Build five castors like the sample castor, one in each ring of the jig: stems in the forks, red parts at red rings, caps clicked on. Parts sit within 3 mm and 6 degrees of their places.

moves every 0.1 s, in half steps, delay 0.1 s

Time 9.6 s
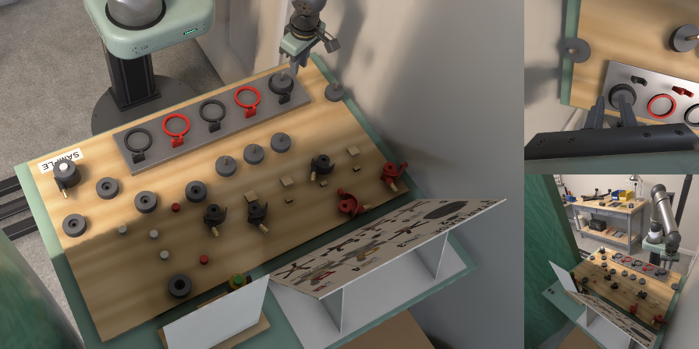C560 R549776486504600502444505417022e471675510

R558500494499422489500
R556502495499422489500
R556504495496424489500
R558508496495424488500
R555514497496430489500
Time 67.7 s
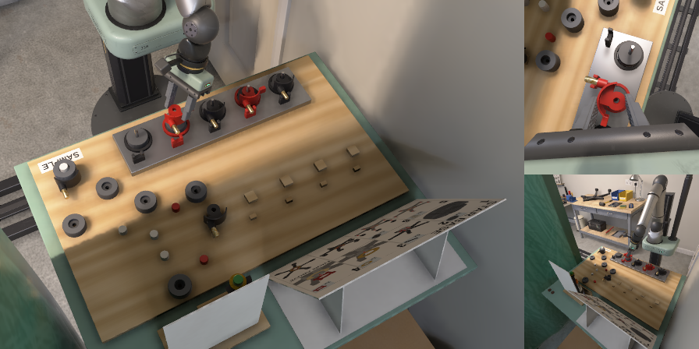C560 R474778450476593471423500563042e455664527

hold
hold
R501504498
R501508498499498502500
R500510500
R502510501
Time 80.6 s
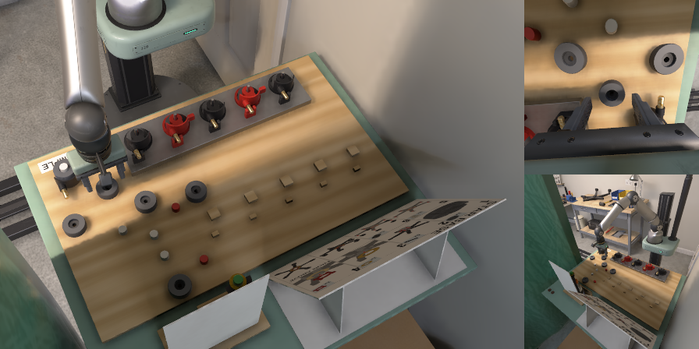C560 R437789408500600500412500452064e429686485

R499532502
R500524500
R500514500
R500508500
hold
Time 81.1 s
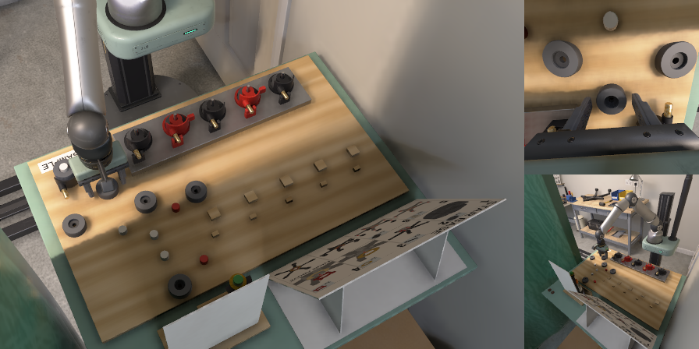C560 R437795408500600501412500452064e429688483

hold
R500500500498500499472
hold
hold
hold
hold
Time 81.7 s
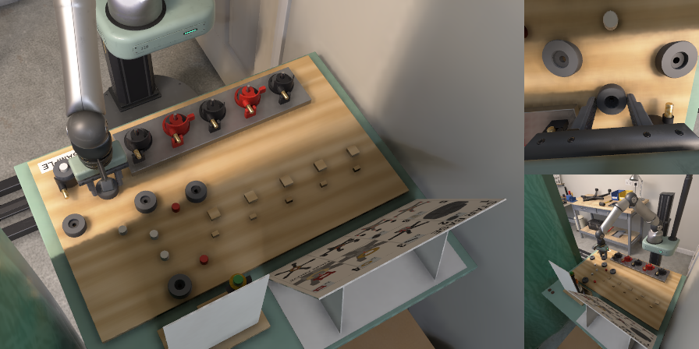C560 R437795408501600500412500452048e428687484

hold
R500478500
R502454504
R507432514
R512422526
R521428549
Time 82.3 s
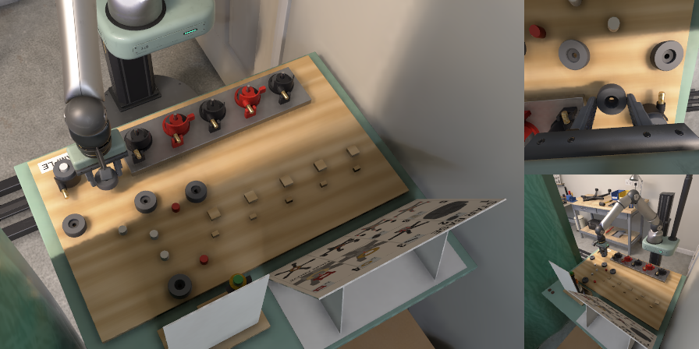C560 R438782411500600500412500452048e430681491

R531448568
R538472582
R540492586
R537502581
R533506567
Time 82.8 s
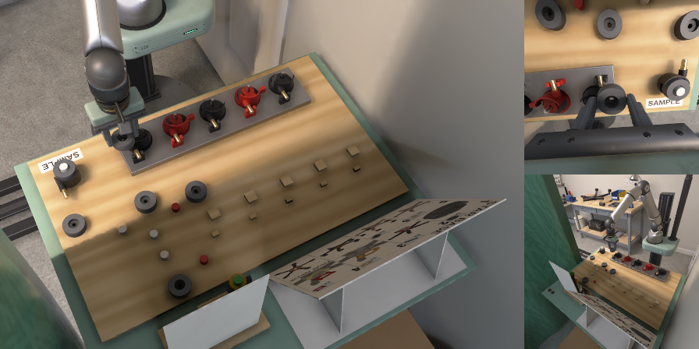C560 R447775430500600499412500452048e433671506

R521510546
R512512529
R505508512
hold
hold
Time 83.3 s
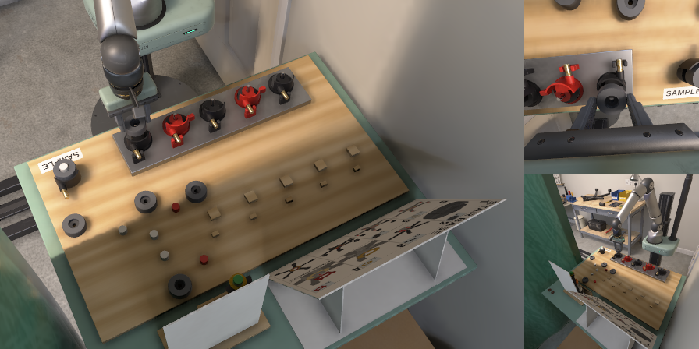C560 R451777439501600500412500452048e436668513

R500502500
R500504500
R500506500
R500508500
R500510500
R500510500
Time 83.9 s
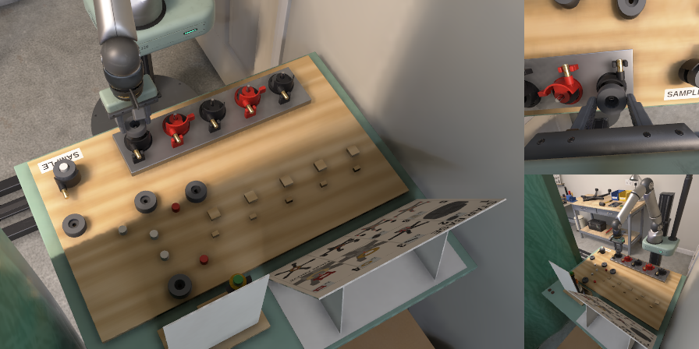C560 R451779439501600500412500452048e436668512

R500508500
R500508500
R500510500
R500510500
R500508500
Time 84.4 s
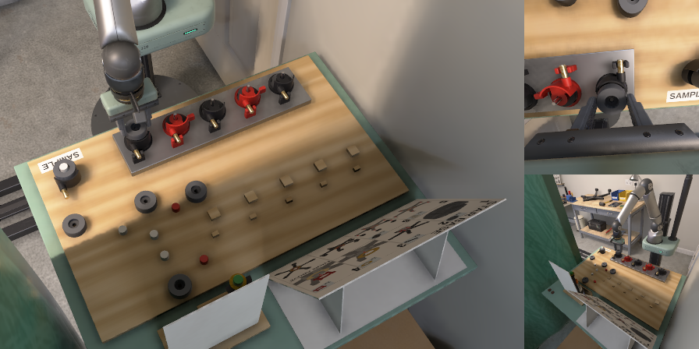C560 R451781439500600500412500452048e436669511

R500508500
R500510500
hold
R500504500500500500515
hold
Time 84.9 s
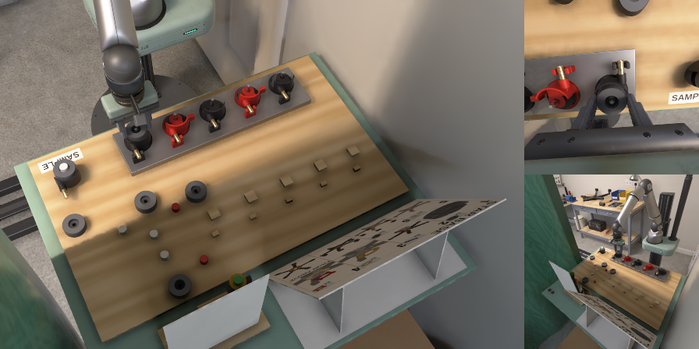C560 R451783439500600500412500452064e436669509

hold
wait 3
R498484496
R495470488
R481472463
R468484439
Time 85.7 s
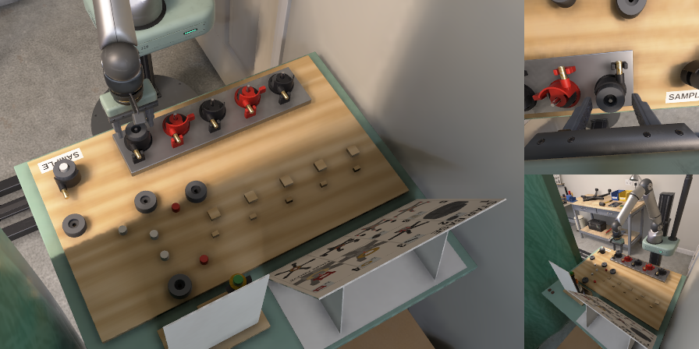C560 R450779437501600500412500452063e435669509

R459494421e477528447
R456498413e473536438
R451500409
R451500409
R452502410
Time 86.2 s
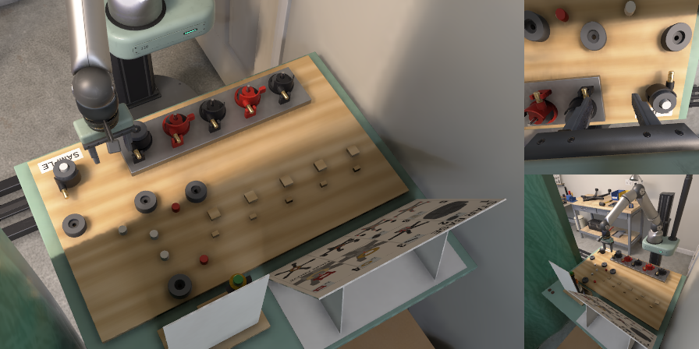C560 R438777414501600500412501452063e429679493

R454506409
R454512409499500502500
R454520415
R461528428
R469536443
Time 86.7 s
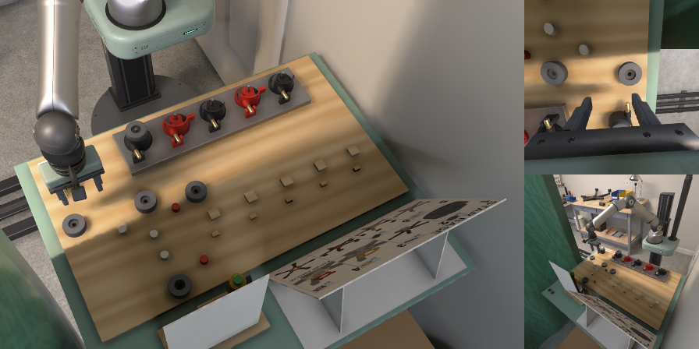C560 R426781390500600500412500452063e425697475

R483536465
R493530484
R498516496
hold
R500500500
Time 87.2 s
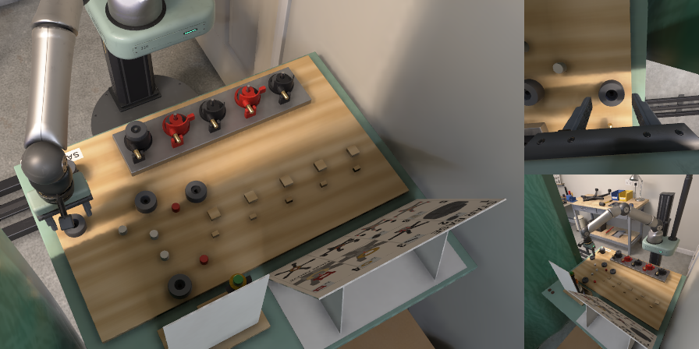C560 R423788384500600500412500452063e424704471

hold
R500502500
R500516503
R500530503
R499530502
R500524500
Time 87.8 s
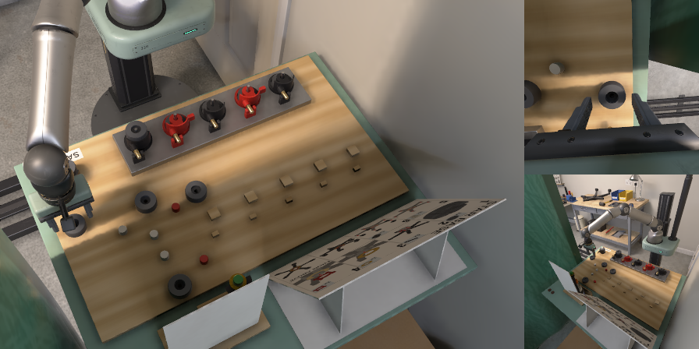C560 R423792384500600500412500452063e424705470

R500514500
R500506500
hold
R500502500500500500472
hold
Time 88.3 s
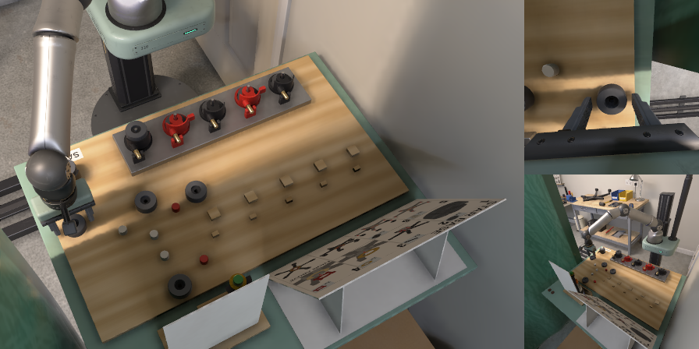C560 R422795384500600500412500452063e423706469

R500500500
hold
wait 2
R502478501
R503454505
R514432517
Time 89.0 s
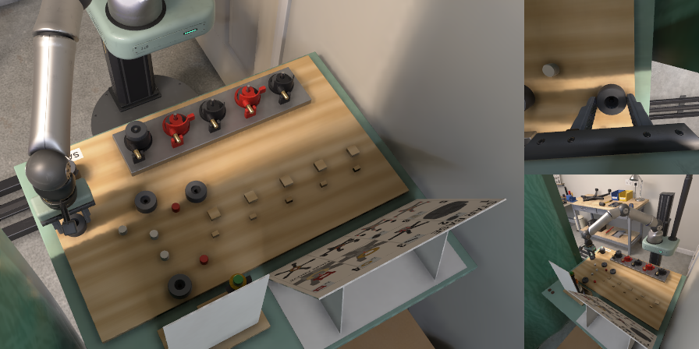C560 R423792384500600500412500452048e424704471

R527424533
R542434553
R551454569
R559470576
R561482580
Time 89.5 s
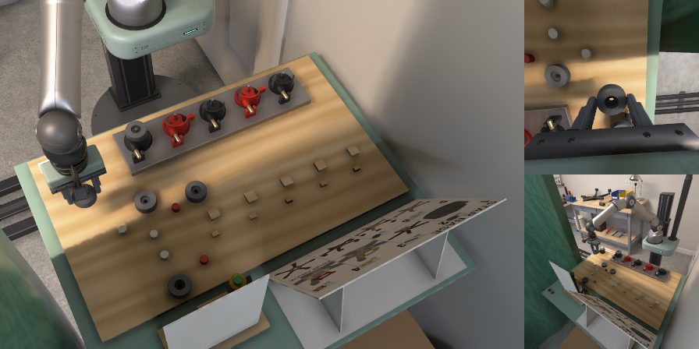C560 R433776398500600499412499452048e429686485

R561494580e518450557
R562498581e516456555
R562498581
R562498581
R562500581
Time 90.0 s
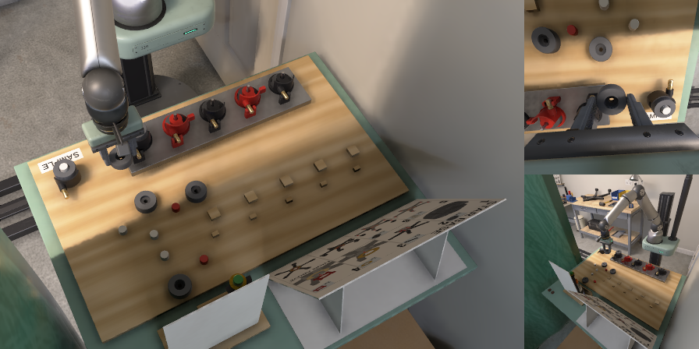C560 R448774418500600499412499452048e433675498

R562500581
R562502581
R559502579
R553504571
R545506561
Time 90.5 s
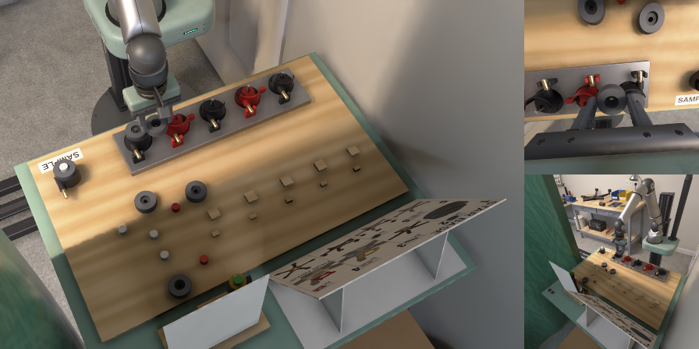C560 R466775442500600499412499452048e441667515

R534510544
R522510526
R509506511
hold
hold
